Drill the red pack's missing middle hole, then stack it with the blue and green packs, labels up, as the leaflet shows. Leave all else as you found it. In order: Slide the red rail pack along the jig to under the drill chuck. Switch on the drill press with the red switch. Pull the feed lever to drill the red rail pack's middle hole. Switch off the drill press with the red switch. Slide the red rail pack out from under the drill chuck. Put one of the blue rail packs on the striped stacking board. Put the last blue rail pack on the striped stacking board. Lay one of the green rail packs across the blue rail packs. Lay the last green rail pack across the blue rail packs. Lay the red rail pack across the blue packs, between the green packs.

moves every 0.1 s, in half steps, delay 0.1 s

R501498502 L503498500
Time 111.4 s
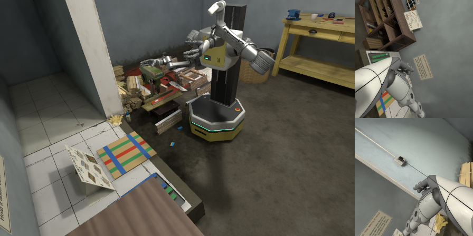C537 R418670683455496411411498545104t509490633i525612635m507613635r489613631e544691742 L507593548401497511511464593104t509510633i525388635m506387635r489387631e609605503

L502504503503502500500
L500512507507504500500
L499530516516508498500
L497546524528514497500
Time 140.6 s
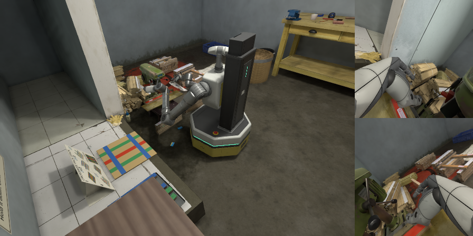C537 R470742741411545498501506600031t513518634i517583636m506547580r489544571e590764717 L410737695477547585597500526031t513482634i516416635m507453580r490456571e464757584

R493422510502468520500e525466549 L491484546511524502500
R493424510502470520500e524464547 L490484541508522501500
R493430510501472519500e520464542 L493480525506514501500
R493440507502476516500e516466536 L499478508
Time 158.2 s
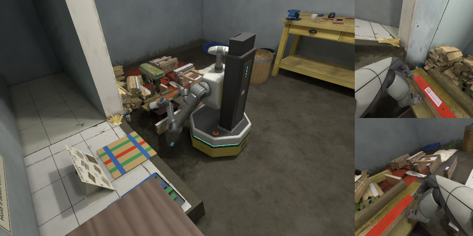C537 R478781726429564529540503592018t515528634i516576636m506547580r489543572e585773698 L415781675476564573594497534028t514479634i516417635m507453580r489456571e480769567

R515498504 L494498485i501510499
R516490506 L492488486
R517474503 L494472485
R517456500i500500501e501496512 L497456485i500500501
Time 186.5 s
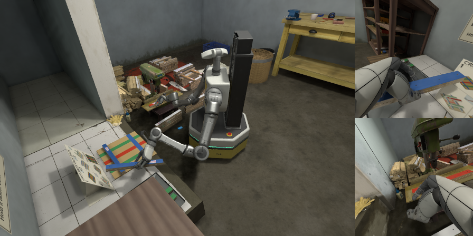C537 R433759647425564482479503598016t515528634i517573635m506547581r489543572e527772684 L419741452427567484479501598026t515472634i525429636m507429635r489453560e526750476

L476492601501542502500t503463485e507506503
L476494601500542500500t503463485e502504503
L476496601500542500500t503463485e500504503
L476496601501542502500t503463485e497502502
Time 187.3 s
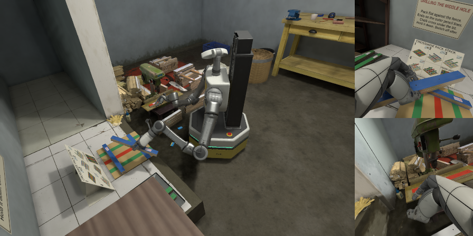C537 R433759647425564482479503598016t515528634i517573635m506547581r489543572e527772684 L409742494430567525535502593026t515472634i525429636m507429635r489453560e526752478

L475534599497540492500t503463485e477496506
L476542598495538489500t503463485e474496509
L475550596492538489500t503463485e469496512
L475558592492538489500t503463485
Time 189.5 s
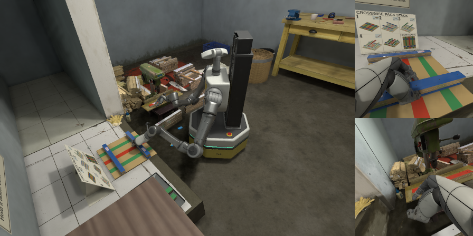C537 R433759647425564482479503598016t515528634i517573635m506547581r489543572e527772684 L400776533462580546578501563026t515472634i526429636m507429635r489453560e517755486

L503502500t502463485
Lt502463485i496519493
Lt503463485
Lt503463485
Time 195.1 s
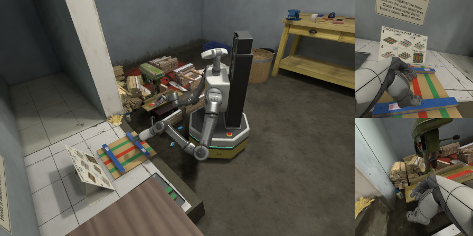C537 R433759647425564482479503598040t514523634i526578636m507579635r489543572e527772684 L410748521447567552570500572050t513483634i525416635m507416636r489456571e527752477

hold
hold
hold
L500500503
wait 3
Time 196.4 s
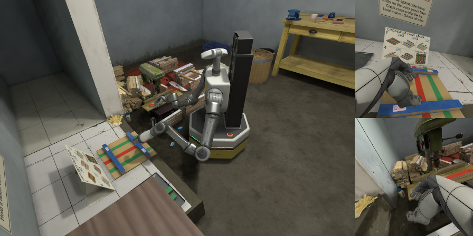C537 R431759642426564480476503597040t514523634i526579636m507579635r489543572e524772681 L412748515445567550568500574050t513483634i525416635m507416636r489456571e530752474

B503515543
B504517549
B504519556
B504521562
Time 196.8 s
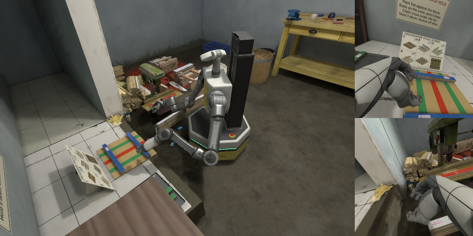C537 R426759618429564471465503594040t514523634i526579636m507579635r489543572e514772668 L422748490440567543559500581050t513483634i525416635m507416636r489456571e544752464

B504524568
B504525573
B504527577
B505528581
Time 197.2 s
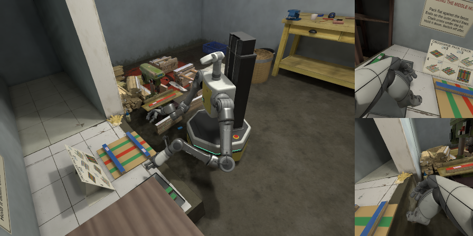C537 R422759585434564460450503587040t514523634i526579636m507579635r489543572e500772645 L439748458434567533545500589050t513483634i525416635m507416636r489456571e568752450

B505529584
B505530587
B505531588
B505531588
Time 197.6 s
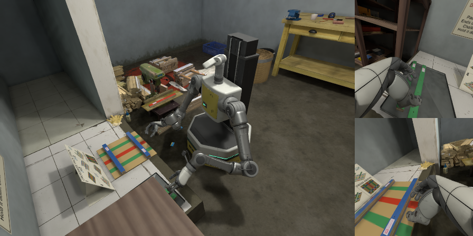C537 R429759532447564444429503571040t514523634i526579636m507579635r489543572e488772614 L479748414427567514520500598050t513483634i525416635m507416636r489456571e601752440

B505531589
B505530588
B505530587
B505529584
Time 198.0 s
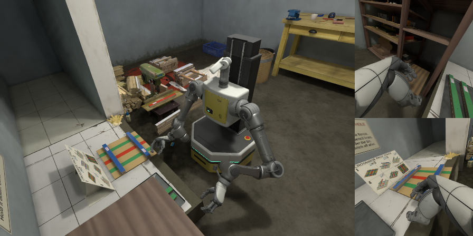C537 R448759484463564433414503551040t514523634i526579636m507579635r489543572e485772578 L526748382426567496494500600050t513483634i525416635m507416636r489456571e638752439

B505528581
L500496500500500500500 B504527578
B504526574
B504524569
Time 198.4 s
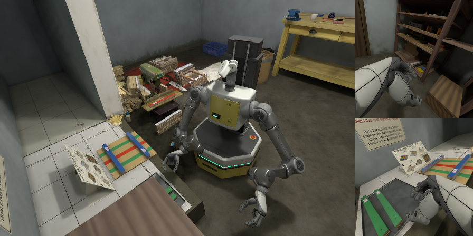C537 R476759445479564426404503529040t514523634i526579636m507579635r489543572e490772545 L576748364429567479471500596050t513483634i525416635m507416636r489456571e671752445

L500498503 B504522564
B504520558
B504517551
B503515544
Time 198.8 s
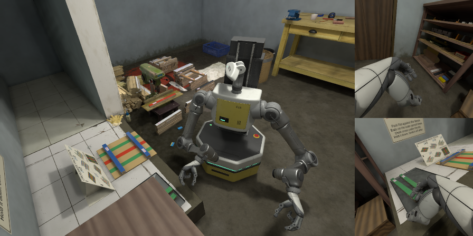C537 R505759420493564423401503511040t514523634i526579636m507579635r489543572e500772521 L618748359434567466454500589050t513483634i525416635m507416636r489456571e696752456

B502513537
B502510530
B502507522
B501505513
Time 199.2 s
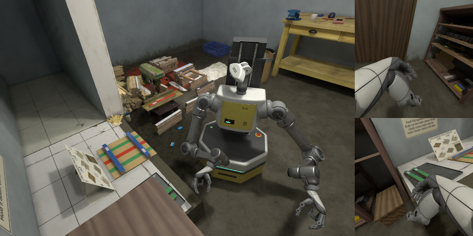C537 R524759407502564423400503500040t514523634i526579636m507579635r489543572e508772507 L643748359438567459444500583050t513483634i525416635m507416636r489456571e710752465

B500502506
hold
hold
hold
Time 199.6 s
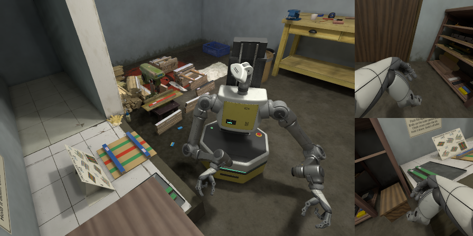C537 R528759405504564423400503497040t514523634i526579636m507579635r489543572e509772504 L648748360439567457442500582050t513483634i525416635m507416636r489456571e713752467

hold
R489500498500504500500
R475500493502508499500
R452504488503512500500
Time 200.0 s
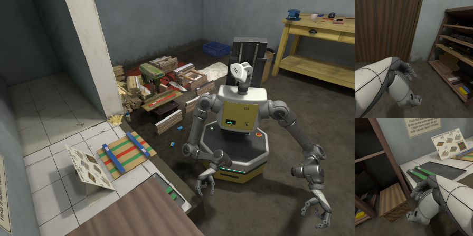C537 R526759405503564423400503499040t514523634i526579636m507579635r489543572e509772504 L648748360439567457442500582050t513483634i525416635m507416636r489456571e712752467

R431506483504518502500e483490490
R409510479501526502500e478486486
R398510477501530502500e477486485
R390510480501530502500e478486486
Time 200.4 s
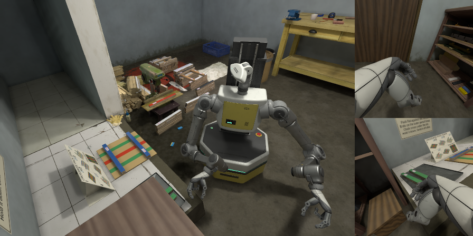C537 R511761401491565425401503513040t514523634i526579636m507579635r489543572e506770502 L648748360439567457442500582050t513483634i525416635m507416636r489456571e712752467

R391510485501530502500e478484486
R391510489498532501500e480484485
R390510490500534503500e480482482
R389510493500532503500e484484482
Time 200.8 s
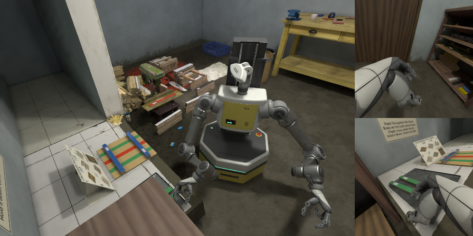C537 R488763398475566429406502534040t514523634i526579636m507579635r489543572e502767500 L648748360440567457442500582050t513483634i525416635m507416636r489456571e712752467

R389510496501532502500e504490478
R390512500504534499500
R391510502509534496500
R392502503514534492500
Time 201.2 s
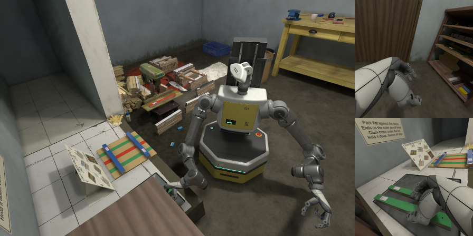C537 R464766397459568438417500555040t514523634i526579636m507579635r489543572e501764495 L648748360440567457442500582050t513483634i525416635m507416636r489456571e712752467

R399492503518532487500
R419490504517526486500
R441492503517520486500e481456457
R468506503
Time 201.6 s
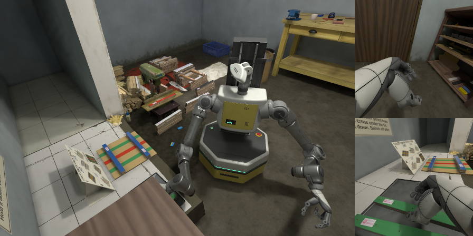C537 R445766398455578455429500571040t514523634i526579636m507579635r489543572e497756485 L648748360440567457442500582050t513483634i525416635m507416636r489456571e712752467

R488514501505504497500
R498516501
hold
hold
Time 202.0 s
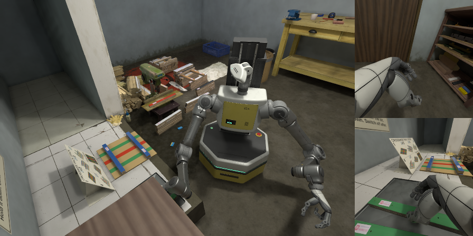C537 R442769399456580460432499573040t514523634i526579636m507579635r489543572e496753482 L648748360440567457442500582050t513483634i525416635m507416636r489456571e712752467

hold
R500508500
R499520498
R496530498498498501500
R496532498
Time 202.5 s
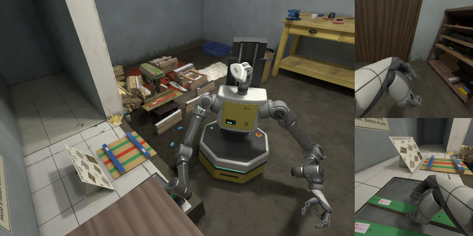C537 R442772398456580460432499573040t514523634i526579636m507579635r489543572e496754482 L648748360440567457442500582050t513483634i525416635m507416636r489456571e712752467

R499532498
R500528500
R501524502
R501518502
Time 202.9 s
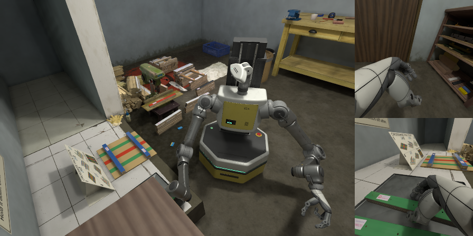C537 R442778398456580459431499573040t514523634i526579636m507579635r489543572e498755483 L648748360440567457442500582050t513483634i525416635m507416636r489456571e712752467

R500510500
R500502500
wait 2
Rt500503501i500496500m500497501
Rt501506501i500492500m500494501
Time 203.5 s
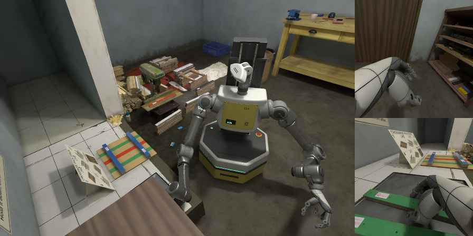C537 R442780398456580459431499572040t514523634i526578636m507579635r489543572e498756483 L648748360440567457442500582050t513483634i525416635m507416636r489456571e712752467

Rt501509500i500489499m500491500
Rt502510500i500499500m500489500
Rt500502499i500498499m500499499
Rt501515496i499492498m499494497r500500498
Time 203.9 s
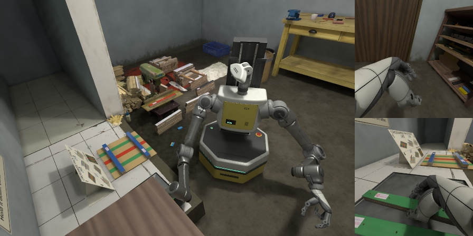C537 R442780398456580459431499572029t515527635i526573636m507572637r489543572e498756483 L648748360440567457442500582050t513483634i525416635m507416636r489456571e712752467

Rt503528490i498484496m499488494r500500497
Rt504538485i497480494m499482492r500500497
R498492501t504537485r500500497
R500482503t504537485r500500497
R497462507t504537485i497480493r500500497
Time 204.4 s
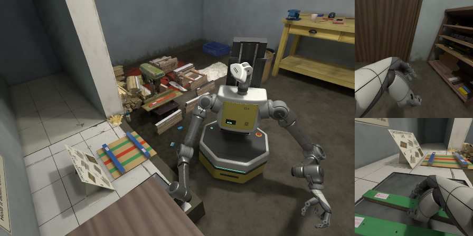C537 R442780398456580459431499572026t515529634i526571636m507572635r489543568e498756483 L648748360440567457442500582050t513483634i525416635m507416636r489456571e712752467

R492440516497500502500t504536485r500500497e479494508
R483422532495500506500t504536485r500501497e468496520
R475412547493500507500t504536485r500501497
R470410561491500509500t504536485r500501497
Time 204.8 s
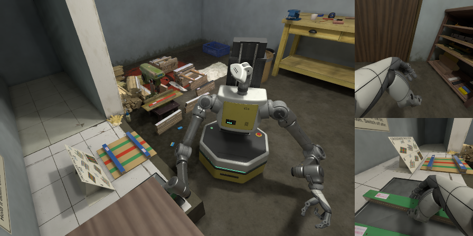C537 R440770401455578458431499572026t515529634i525572636m507572635r489544564e494755486 L648748360439567457442500582050t513483634i525416635m507416636r489456571e712752467

R464416570491502509500t504536485e473510544
R459428576493502510500t503536485r500501498e493522539
R453438583493502510500t503536485e514532537
R451450589491502509500t503536485r500501499e513532542
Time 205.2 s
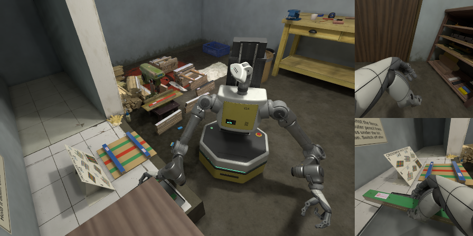C537 R433753414450573453431499573026t515529634i525572636m507572635r489545561e489757494 L648748360439567457442500582050t513483634i525416635m507416636r489456571e713752467

R450456595493502507500t503536485r500501499
R448464596494502509500t503536485
R447470597496502508500t503536485
R447476597496502505500t503536485i498480493
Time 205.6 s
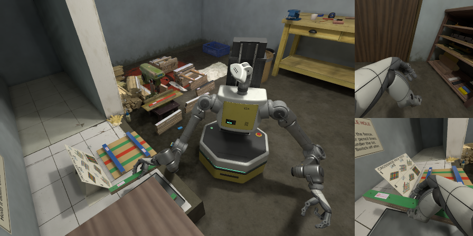C537 R424744431447568450431500573026t515529634i525572636m507572635r489546560e489763505 L648748360439567457442500582050t513483634i525416635m507416636r489456571e712752467

R446482600t503536485e473506576
R446490600500502503500t503536485e475504579
R445494598t503536485e480502578
R445498598500504500500t503536485e483500576
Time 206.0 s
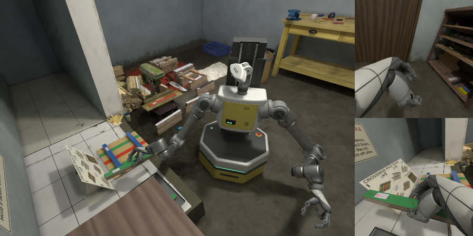C537 R411740453444565449432499573026t515529634i526572636m507572635r489547560e483764521 L648748360439567457442500582050t513483634i525416635m507416636r489456571e712752467

R446498600t503536486e487498575
R448496599t503536486e491498573
R448496599501502502500t503536485e493496573
R445498598501504502500t503536485e494494571
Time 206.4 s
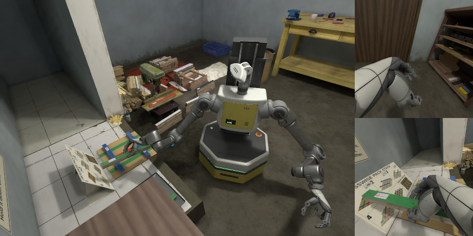C537 R400741473444566450433500574026t515529634i526571636m507572635r489546560e481764537 L648748360440567457442500582050t513483634i525416635m507416636r489456571e712752467

R446504600t502536485e496492570
R448510599502504499500t502536486e499492567
R448516596503504498500t502536486e500490562
R447522594505504494500t502536486e500488559
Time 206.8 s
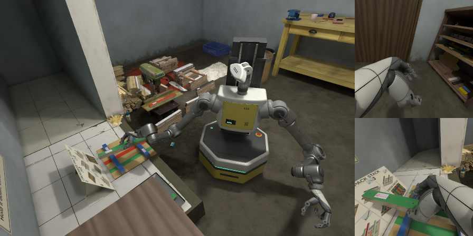C537 R389742493443566451434499575026t515529634i526571636m507572635r489546560e480763552 L648748360440567457442500582050t513483634i525416635m507416636r489456571e712752467

R449530593505502494500t502536485e501488556
R449532593507502493500t502536486e500486552
R450536592507504493500t502536486e499484547
R450536592509504491500t502536486e494480543
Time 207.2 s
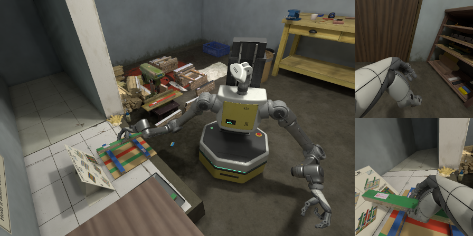C537 R378749513446570454435500576026t515529634i526571636m507572635r489546560e480760563 L648748360440567457442500582050t513483634i525416635m507416636r489456571e712752467

R449538590512504489500t502536486e491476539
R454540580511502487500t502536486e489478530
R465544562509502489500t502536486e494486519
R480544541t502536486e500496510
